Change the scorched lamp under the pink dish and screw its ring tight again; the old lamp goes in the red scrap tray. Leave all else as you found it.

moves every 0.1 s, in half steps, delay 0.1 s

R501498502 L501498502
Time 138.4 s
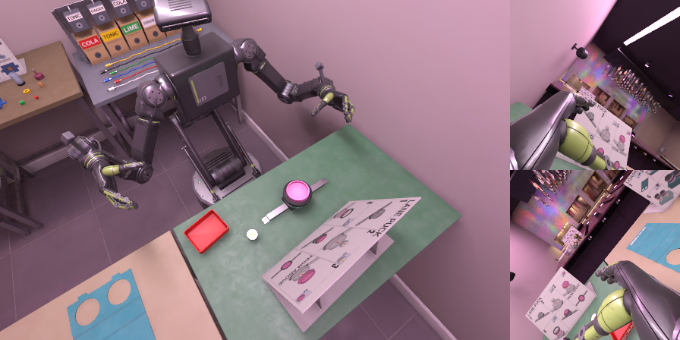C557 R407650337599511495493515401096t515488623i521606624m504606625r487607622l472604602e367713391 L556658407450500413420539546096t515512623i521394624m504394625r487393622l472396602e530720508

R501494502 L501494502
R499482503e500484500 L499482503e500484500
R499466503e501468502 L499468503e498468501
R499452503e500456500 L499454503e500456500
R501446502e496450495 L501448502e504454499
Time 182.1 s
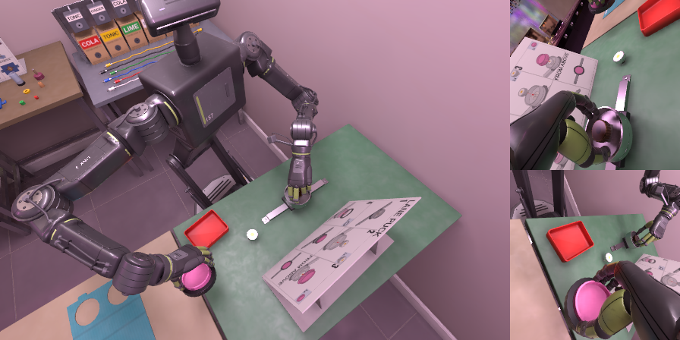C557 R446684284509595471549521584073t516504625i521591625m504594625r487590621l473589609e369630312 L527700355517598488527507596054t515488624i524419625m507418625r490460567l479461560e542684452

hold
L499498503
hold
Lt500492500i500508500m500509500
Lt500488500i500512500m500512500
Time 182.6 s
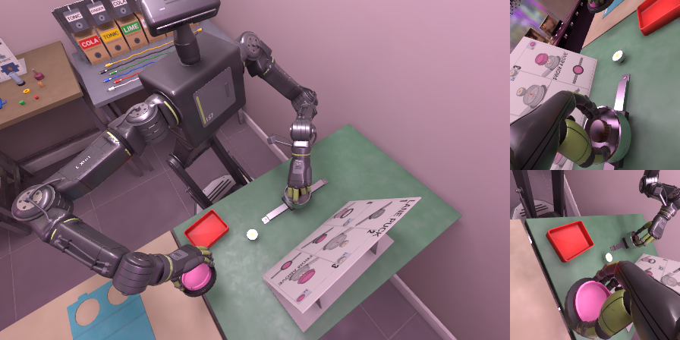C557 R446684284509595471549521584073t515504625i521591625m504594625r487590621l473589609e369630312 L527701355517598488527507596054t515487624i524419625m507418625r490460567l479461560e542684452

L501500504500502500500t500488500i500512500m500512500
Rt501522499m500495500 Lt500490500i500505500m500506500
L501500502500502500500t500501500i500501500m500501500
Lt500493498i499504499m499504498r500500498l500499499
L501500502500502500500t501485496i499508498m499508497r500500497l501500497
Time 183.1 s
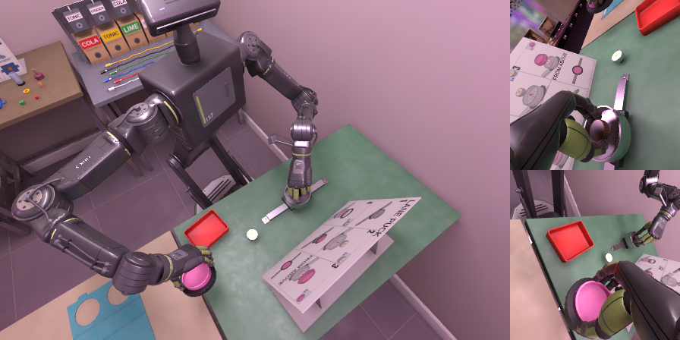C557 R446684284509595471549521584073t515504625i521590625m504594625r487590621l473589609e369630312 L527701355516598488528507596033t515478625i524430626m507429626r490460566l479461559e542684452

Lt502480494i499510497m499509496r500500497l501500497
L501498502500502500500t502481495m500509497r500500497l501500497
L499496503t501480495i498511498m500510497r500500497
L499492503500500500500r500500497l500500498
L499484503r500500497l500500498
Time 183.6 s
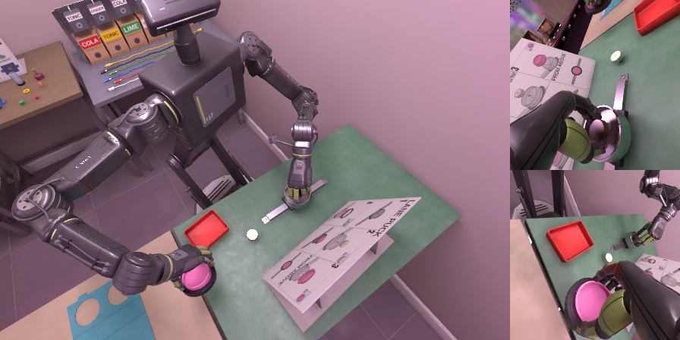C557 R446684284509595471549521584073t515504625i521590625m504594625r487590621l473589609e369630312 L527702355516598488530507595030t515476624i524431625m506431625r490460562l479461556e542684452

L499474503
L494460502r500499497l500499498
L481452496498504501500
L454460486498514501500
L429472476497522503500r499499499l500499499
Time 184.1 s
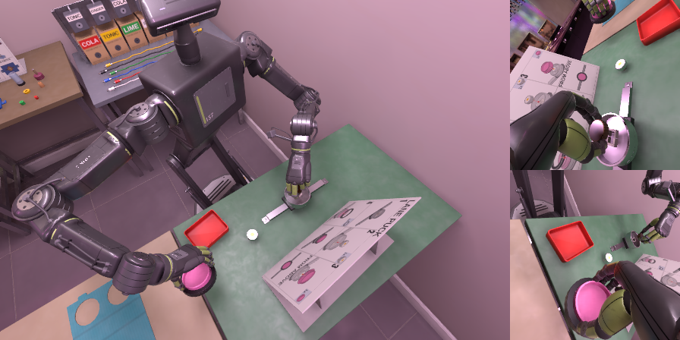C557 R446684284509595471549521584073t515504625i521590625m504594625r487590621l473589609e369630312 L524693354516598487532507594030t515476624i524431626m506431625r491459558l479460552e544681448

L409484469497526503500
L399490466494530502500e468510440
L394492466494532500500r500499499l500499499
Rt502523498 L395494468494530500500
L397496467494530500500
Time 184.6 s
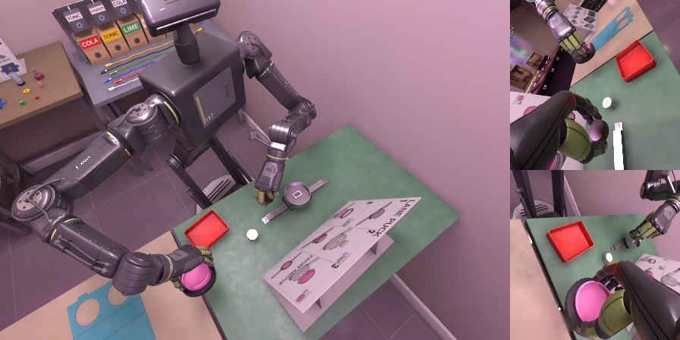C557 R446684284509595471549521584073t515504625i521590625m504594625r487590621l473589609e369630312 L498690344510598480556511582030t515476624i524431626m506431625r490458556l478458551e538682433

L399504466492530501500
Rt500521499 L399512466492530501500
L400520468492530501500e468490450
Rt500520499i499488501 L397524467491530499500e486468447
L400524468491530499500e493452443
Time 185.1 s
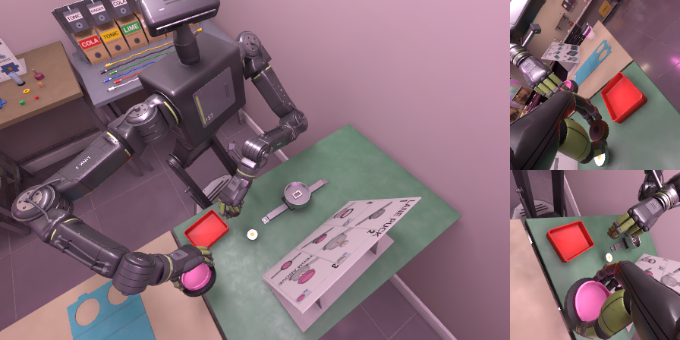C557 R446684284509595471549521584073t516504625i521590625m504594625r488590621l473589609e369630312 L470693334503596472577515562030t515476624i524431626m506431625r490458556l478458551e528681419

Rt500521499i499488500 L402524469491528499500e489444438
Rt500523499i499487500 L412522472491526499500e483444440
Rt500525498i499486500m500494500 L432516479494520500500e479458452
L456510487496512500500e478480472
L481502496
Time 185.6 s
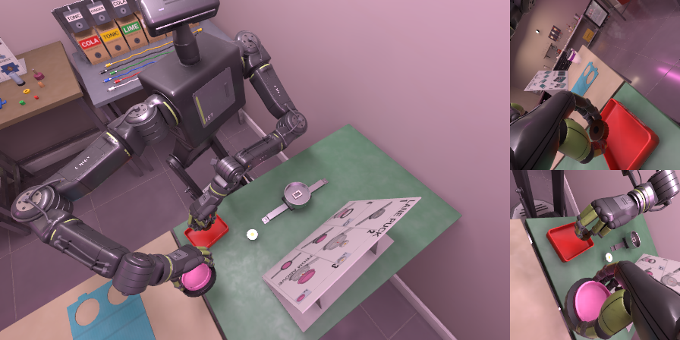C557 R446684284509595471549521584073t516504625i521590626m504594625r487590621l473589609e369629312 L447700326498594467589517542030t515476624i524431626m506431625r490458556l478458551e524668404

hold
hold
hold
hold
L500508500
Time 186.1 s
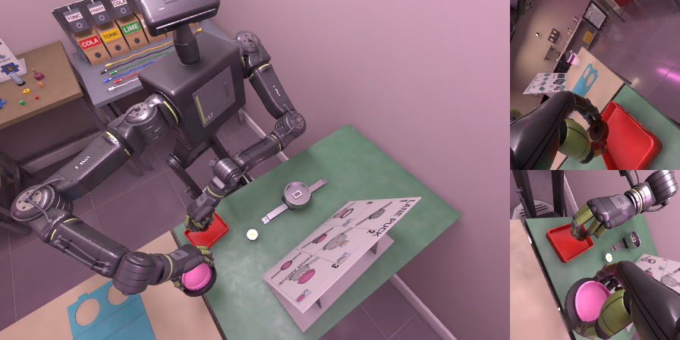C557 R446684284509595471549521584073t516504625i521590626m504594625r487590621l473589609e369629311 L446700326498594466589517541030t515476624i524431626m506431625r490458556l478458551e523668403

L501520497
L500532496
L500536496
L500534500
L501526502
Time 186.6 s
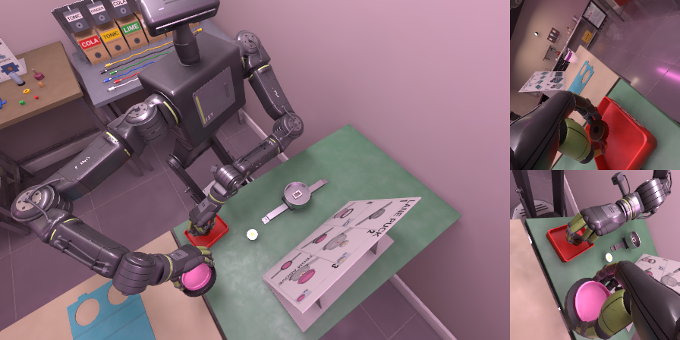C557 R446684284509595471549521584073t516504625i521590626m504594625r487590621l473589609e369629312 L446708324498594466589517542030t515476624i524431626m506431625r490458556l478458551e521670403

L501516502
L501508502
hold
L500498504
hold
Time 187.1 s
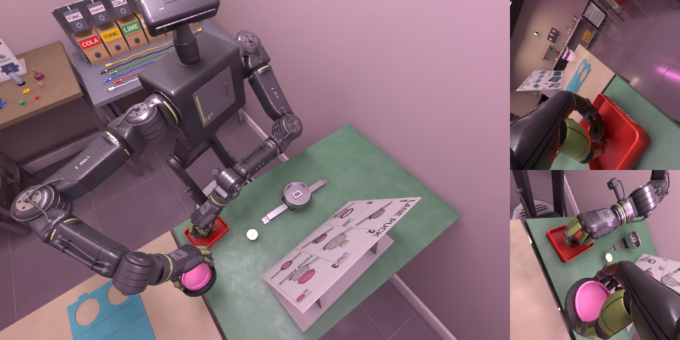C557 R446684284509595471549521584073t516504625i521590626m504594625r487590621l473589609e369629312 L446711324498594466589517541030t514476624i524431626m506431625r490458556l478458551e520672404

hold
Lt501485496i499508497m500507498r500499500
Lt500495499i500503499m500502499
L499498503498498501500t500501500i500499500m500499500r500501500
Lt500503500i500497500m500497500r500501500
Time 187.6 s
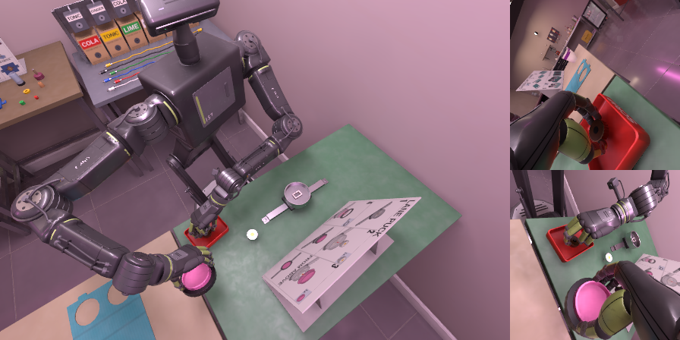C557 R446684284509595471549521584073t516504625i521590626m504594625r487590621l473589609e369629312 L446711324498594466589517542032t514477624i524431625m506430625r490457556l478458551e520672404

L499498503501498502500t500504500i500495500m500495500
Lt501510500i500489500m500490500r500501504l500502504
L501496502t501507500i500492500m500493500l500501503
L501490502r500501507l501502505
L501476504l500500503
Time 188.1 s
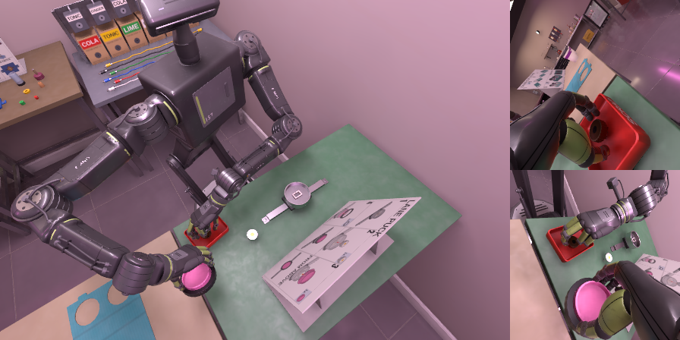C557 R446684284509595471549521584073t516504625i521590626m504594625r487590621l473589609e369629312 L446711324497594466589518543050t515486624i524421625m506421625r490459559l478460554e520673405

L504462505r500500504l500500503
L522454507499492503500l500500502e525476499
L543450511500486504500t500499500r500500502e545464506
L570452516498478507500l500500501e561468524
L589458519497472510500l501500501e569470540
